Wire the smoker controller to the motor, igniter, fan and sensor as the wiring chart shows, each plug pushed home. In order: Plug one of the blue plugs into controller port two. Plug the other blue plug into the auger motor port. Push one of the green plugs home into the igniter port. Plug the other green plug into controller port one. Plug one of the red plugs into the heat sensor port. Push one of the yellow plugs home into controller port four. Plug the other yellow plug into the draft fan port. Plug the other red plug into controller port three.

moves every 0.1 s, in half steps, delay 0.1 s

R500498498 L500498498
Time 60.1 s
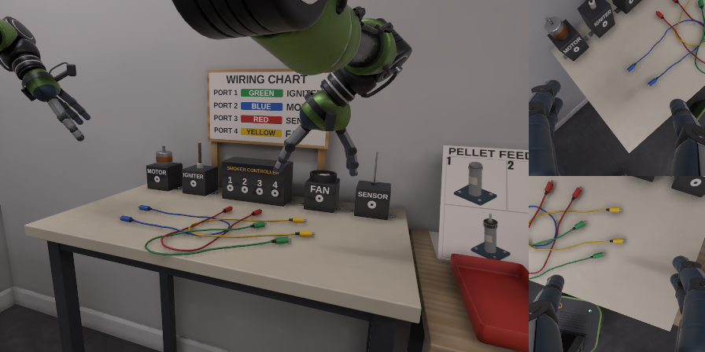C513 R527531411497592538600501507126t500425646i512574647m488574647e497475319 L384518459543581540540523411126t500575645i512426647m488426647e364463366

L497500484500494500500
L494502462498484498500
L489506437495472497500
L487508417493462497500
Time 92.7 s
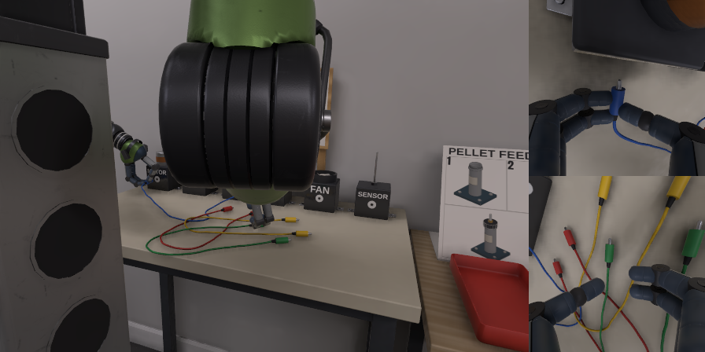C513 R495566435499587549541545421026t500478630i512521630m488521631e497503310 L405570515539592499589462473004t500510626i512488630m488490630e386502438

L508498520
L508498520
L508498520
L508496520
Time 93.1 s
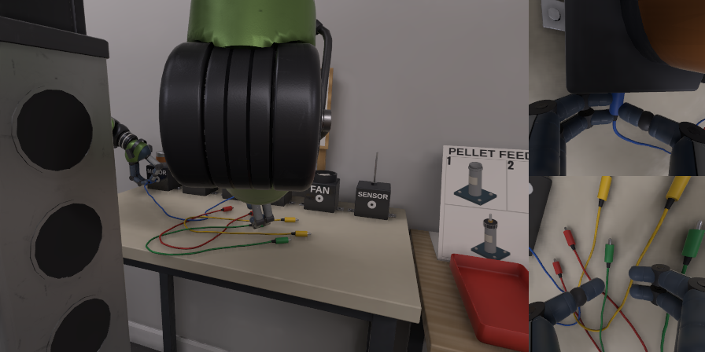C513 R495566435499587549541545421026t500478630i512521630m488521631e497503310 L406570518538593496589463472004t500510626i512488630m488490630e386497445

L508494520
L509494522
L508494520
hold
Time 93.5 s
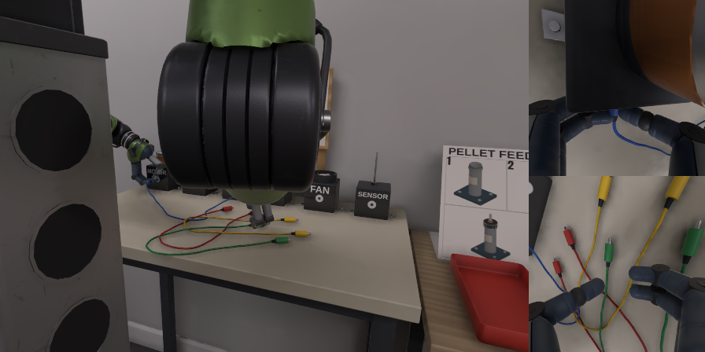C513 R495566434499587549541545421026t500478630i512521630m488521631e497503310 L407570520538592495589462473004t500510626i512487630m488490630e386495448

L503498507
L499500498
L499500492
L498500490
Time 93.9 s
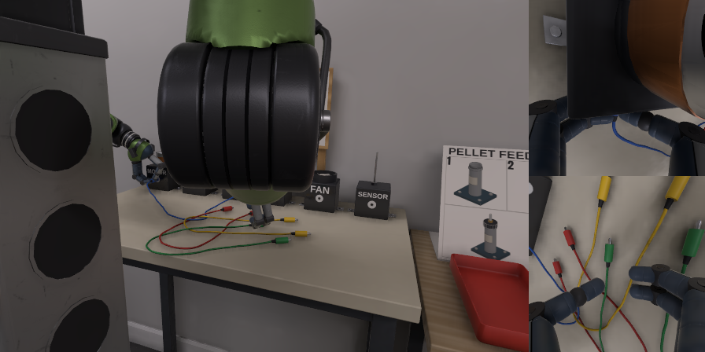C513 R495566434499587549541545421026t500478630i512521630m488521631e497504310 L407570521538593496589463472004t500510626i512487631m488490630e386494449

L498500490
hold
hold
hold
R500502504493502499500 Lt500487492i500514492m500512492
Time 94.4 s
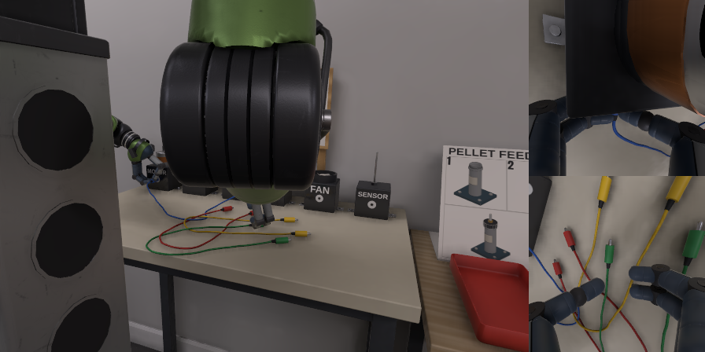C513 R495566435499587549541545421026t500478630i512521630m488521631e497503310 L407570521538593496589463472004t500510626i512487631m488490630e386495448

R499506513484506498500 Lt500496497i500506495m500503496
R500510522478510498500 Lt500508502i500496499m500493499
R502512525471514499500 Lt500512504i500492500m500489501
R503514527469516498500 Lt500513504i500491500m500489501
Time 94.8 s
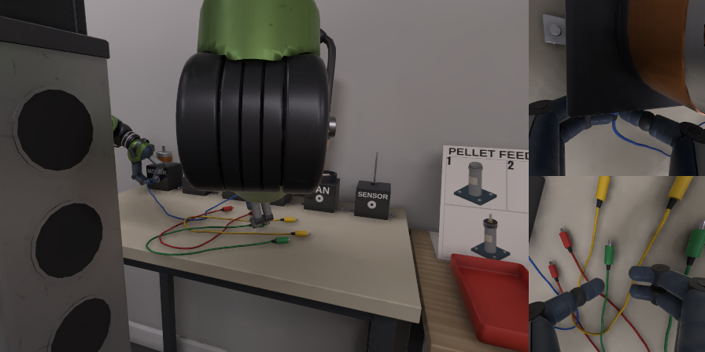C513 R495567437501590543539539417026t500478630i512521630m488521631e499505313 L407570521538593496589463472007t500511626i512486630m488489629e386495448

R503514529468516496500 L498494496t500508503m500493502
R503514529468516496500 L489478489t500502500i500498500m500498500
R503514529470514495500 L479458481503498501500t500499500
R501516523470514495500 L474444474511494506500
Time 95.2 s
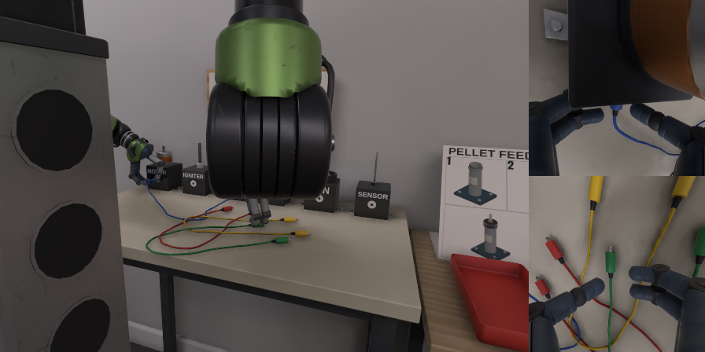C513 R495570441505597526532523408026t500478630i512521630m488521631e501510325 L406569520538593496589463472027t500523630i512478630m488479631e386496446

R501518519472512496500 L475440471520490511500
R500524511476508495500 L481446471527486517500
R500528506481504497500 L487452473532484519500
R501530502486502497500 L492458475534482520500
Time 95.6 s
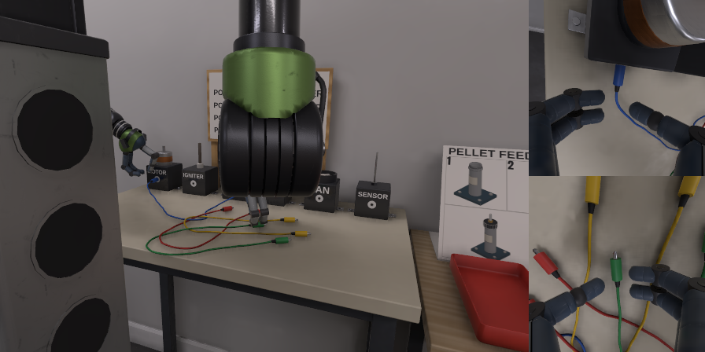C513 R496574444509599509526507404026t500478630i512521630m488521631e502513336 L402560516533594506592470474026t500522630i512479630m488479630e387504433

R500526500 L494460476536480520500
R499518498 L495462478536480520500
R499508498 L495462478537480521500
L496464480536482520500
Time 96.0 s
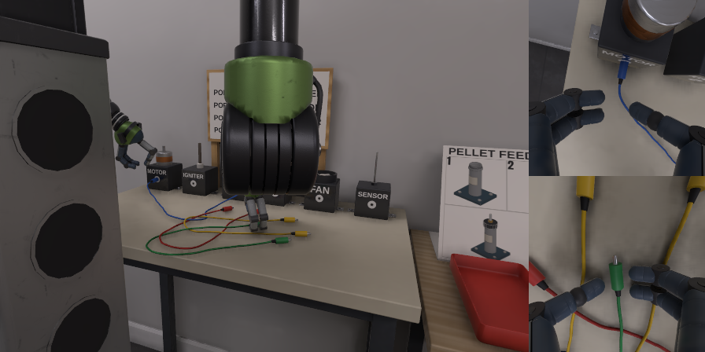C513 R496578445510599503525500403025t500479629i512521630m488521631e501513340 L400554513520594528597486480026t500522630i512479630m488479630e391511417

L496466480534482520500
L496472484530484516500
L496478486523488514500
L497486493515492509500
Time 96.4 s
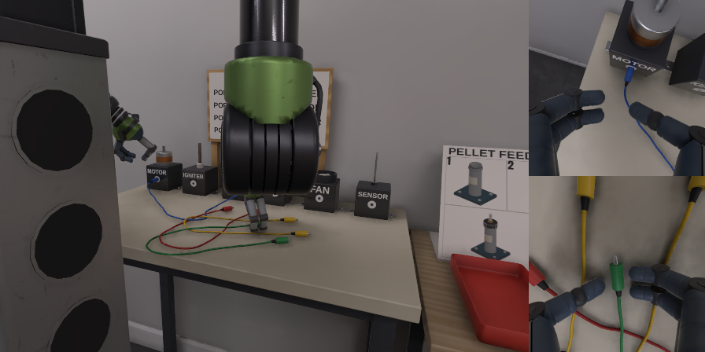C513 R496578445510599503525501403025t500479629i512521630m488521630e501513341 L399548511505588547599500488026t500522630i512479630m488479630e395514403

Rt500499500
Rt500498500 L499496498
Rt500498501 L499498498502500499500
hold
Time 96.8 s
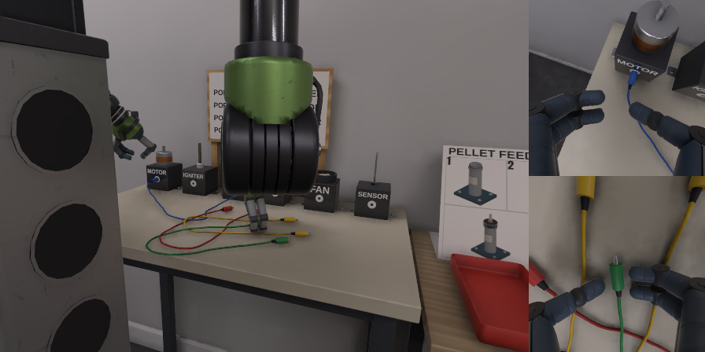C513 R496578445510599503525500403025t500479629i512521630m488521630e501513341 L399547510500585553600505492026t500522630i512479630m488479630e396514398

hold
Rm500500501 L501498497
Rt500498502
hold
L501496497
hold
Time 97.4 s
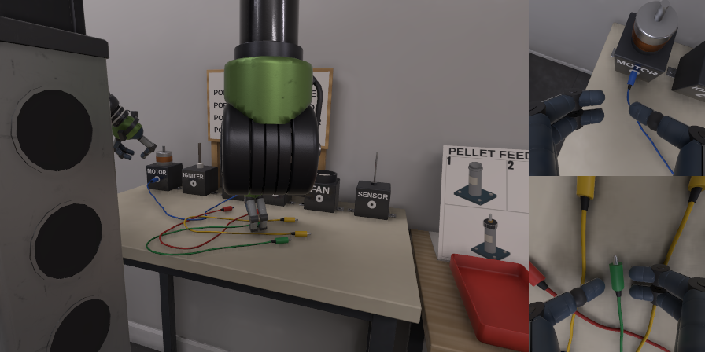C513 R496578445510599503525500403025t500479629i512521630m488521630e501513341 L399547510501585553600504492026t500522630i512479630m488479630e396514398

hold
L501498497
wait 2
Rt500504501i500495500m500495500
hold
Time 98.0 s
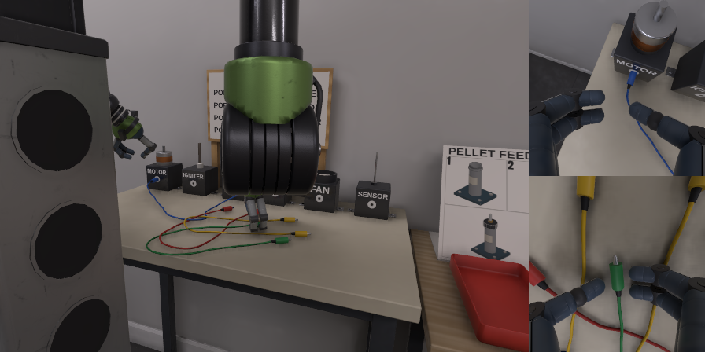C513 R496578445510599503525501403025t500479629i512521630m488521631e501513340 L399546510501585553600504492026t500522630i512479630m488479630e396514398

Rt500505500i500495500m500495500
Rt500505500i500495500m500495500
Rt500505500i500495500m500495500
Rt500505500i500495500m500495500
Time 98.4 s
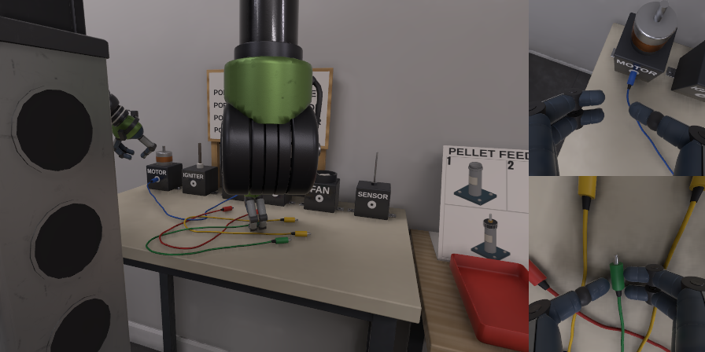C513 R495578445510599503525501403013t500485629i512515630m488514630e501513341 L399546510501585553600504492026t500522630i512479630m488479630e396514398

Rt500504500i500498500m500495500
Rt500499501i500501500m500495500
Rt500503498i500496498m500498498
Rt500511493i500490495m500492495
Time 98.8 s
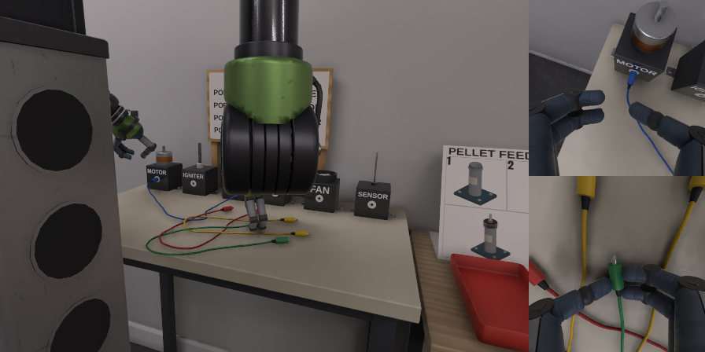C513 R496578445510599503525500403008t500487629i512514631m488510631e501513341 L399546510501585553600504492026t500522630i512479630m488479630e396514398

Rt500518486i500484491m500488491
R501502497t500519486i500484491m500486491
hold
hold
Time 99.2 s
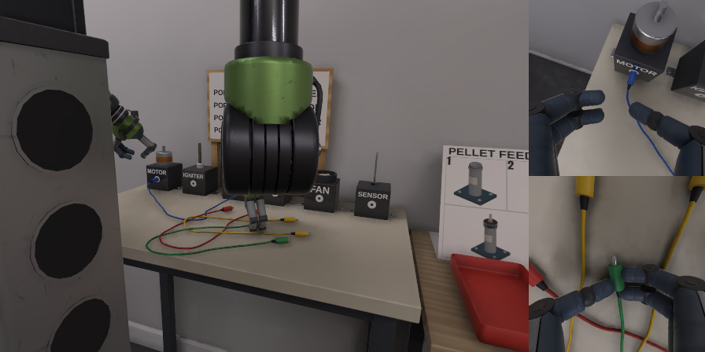C513 R496578445510599503525500403004t500490626i512512630m488510629e501513341 L399546510501585553600504492026t500522630i512479630m488479630e396514398

R501496497503500501500t500516489
R501488497507500501500
R501476497510500502500
R501466497512498502500
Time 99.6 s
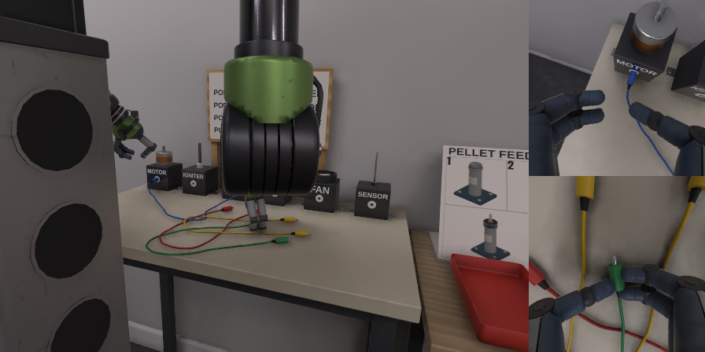C513 R496578445510599505525502403004t500490626i512512630m488510629e501513340 L399546510501585553600504492026t500522630i512479630m488479630e396514398

R500448496512498504500
R500426496514498503500
R496406500517496504500
R490394506519494505500
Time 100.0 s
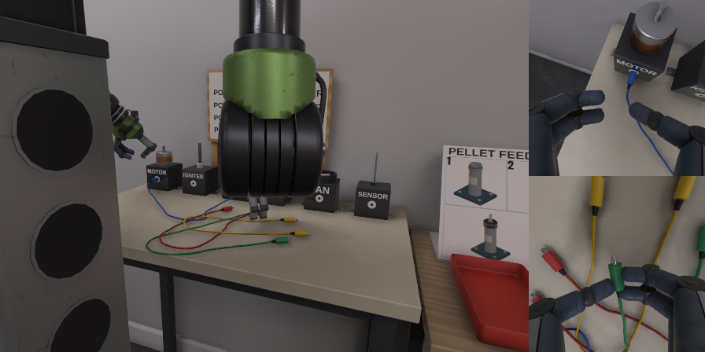C513 R496568445508599512526510404004t500490626i512512630m488510629e502512335 L399546510501585553600504492026t500522630i512479630m488479630e396514398

R472402522522486506500
R452428540524478505500
R431454557526470504500
R420472568528466504500 L499500498
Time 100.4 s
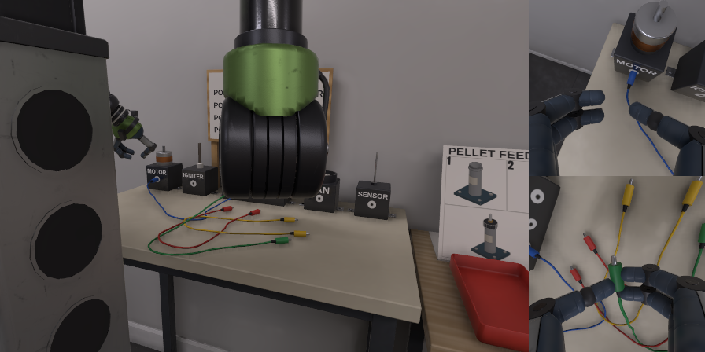C513 R490554449503597525534523409004t500490626i512512630m488510629e502512333 L399546510501585553600504492026t500522630i512479630m488479630e396514398

R413482573528464504500
R410488576527462502500
R407496578526462500500
R404504581522464495500
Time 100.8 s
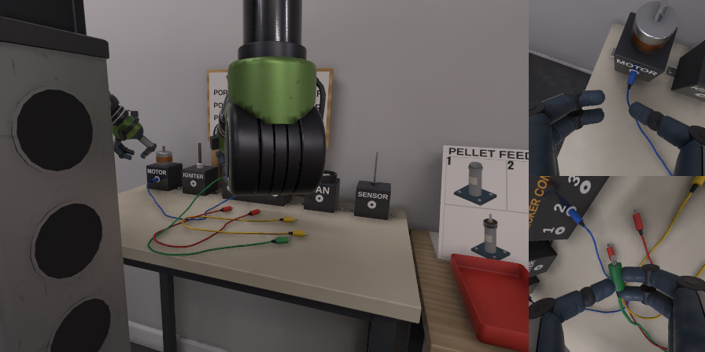C513 R476551462496592539551536422004t500490626i512512630m488510629e502513341 L399546510501585553600504492026t500522630i512479630m488479630e396514398

R403512584518466490500
R401520585515468485500
R401530585511468480500
R402536582510472476500
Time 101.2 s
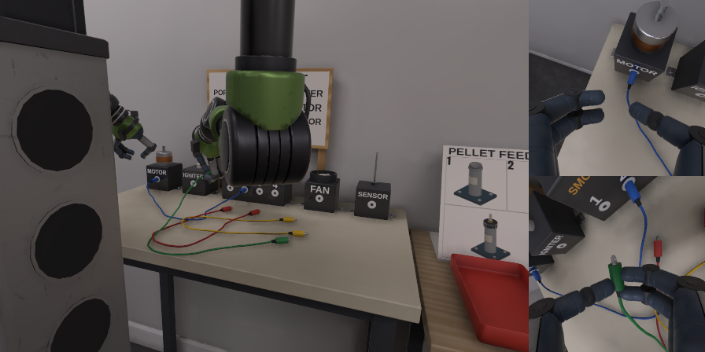C513 R460553477493588547568539437004t500490626i512512630m488510629e500514354 L399546510501585553600504492026t500522630i512479630m488479630e396514398

R406542580506474474500
R409544577506476472500
R418540569504478474500
R432532554504482479500
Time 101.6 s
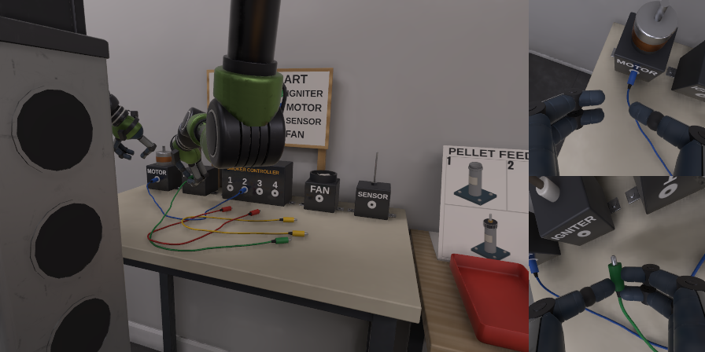C513 R444560491499587550581529450004t500490626i512512630m488510629e493512372 L399546510501585553600504492026t500522630i512479630m488479630e396514398

R454520536503488486500
R475510519
hold
hold
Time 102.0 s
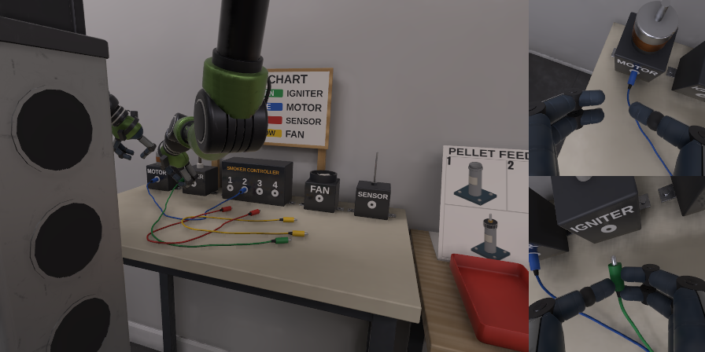C513 R437564497503586551587523456004t500490626i512512630m488510629e487508383 L399546510501585553600504492026t500522630i512479630m488479630e396514398

hold
hold
hold
hold
R503498497
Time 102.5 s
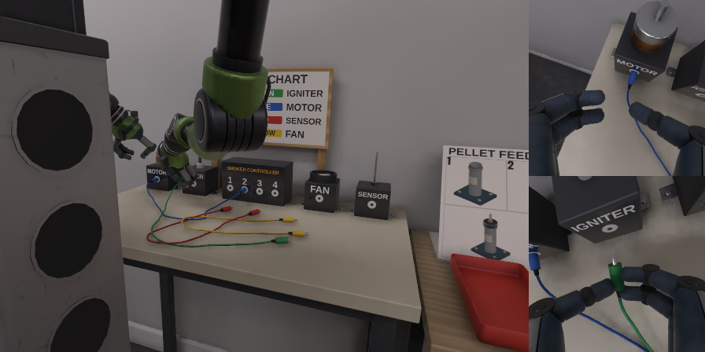C513 R436564497503586551587523456004t500490626i512512630m488510629e486508383 L399546510501585553600504492026t500522630i512479630m488479630e396514398

hold
hold
hold
hold
R503502501492496501500
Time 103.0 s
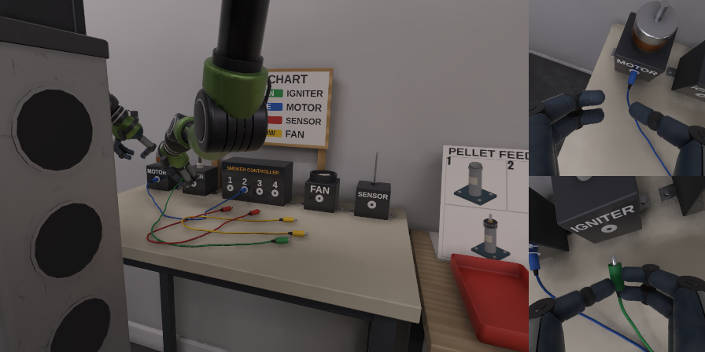C513 R437564497503586551587523456004t500490626i512512630m488510629e486508383 L399546510501585553600504492026t500522630i512479630m488479630e396514398

R503506507484494504500
R505510513477492507500
R504512514473490509500
R505512513473488509500
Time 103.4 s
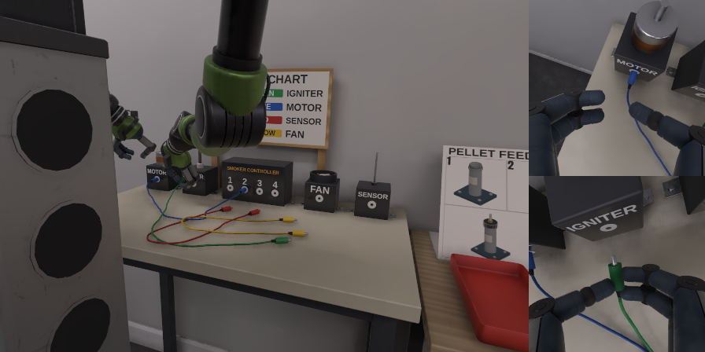C513 R437566498499590543588521457004t500490626i512512630m488510629e486507387 L399546510501585553600504492026t500522630i512479630m488479630e396514398

R504510514473488507500
R504510516473490507500
R504510516471490508500
R507512517473490509500
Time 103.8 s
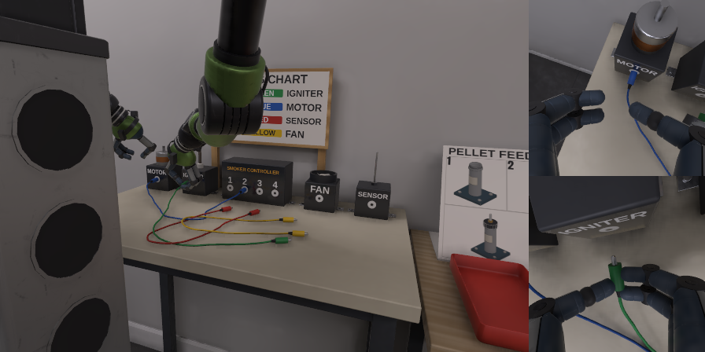C513 R437568501493596528590518459004t500490626i512512630m488510629e485503396 L399546510501585553600504492026t500522630i512479630m488479630e396514398

R507508517477492507500
R508504518485494506500
R508500520491496504500
R510498520
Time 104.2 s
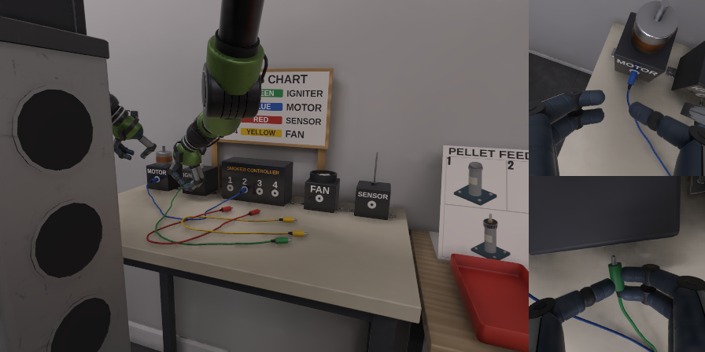C513 R438570504488598516591517461004t500490626i512512630m488510629e484496407 L399546510501585553600504492026t500522630i512479630m488479630e396514398

R510498520
R510496520
R508496520
R509494522
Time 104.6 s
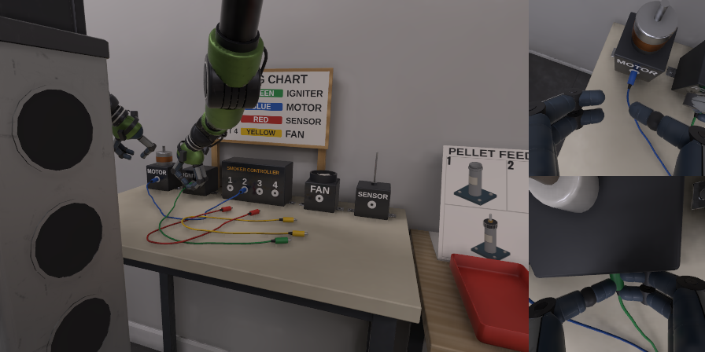C513 R439570507487598514591517462003t500491626i512512631m488510630e484491413 L399546510501585553600504492026t500522630i512479630m488479630e396514398

R512494523
R511492521
hold
R507494512
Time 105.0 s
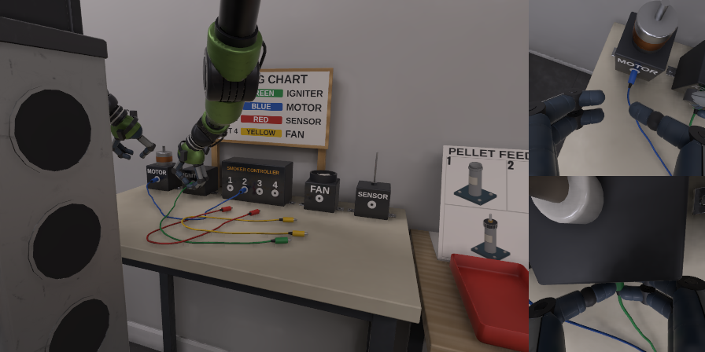C513 R440570508487598513591517462003t500491626i512512631m488510630e484488416 L398546509501585553600504492026t500522630i512479630m488479630e396514398

R505496507
R503496501
R501496497
hold
